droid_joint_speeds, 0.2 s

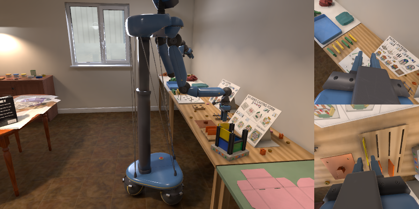R joints 21 9 85 0 -94 -15, 465 -362 906, 0 0 -100, -10 -100 0, 26. L joints 30 20 142 0 -112 0, 481 448 1315, 66 38 -65, 50 -87 0, 26. Torso joints 834. Base. Camera -366 -1728 1523, 20 93 -31, 98 -21 1

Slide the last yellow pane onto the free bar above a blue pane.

[-0.01, -0.02, -0.11, 0.00, 0.12, 0.01, 0.72, 0.00, 0.00, 0.00, 0.00, 0.00, 0.00, 0.72, 0.000, 0.000, 0.000, 0.00]
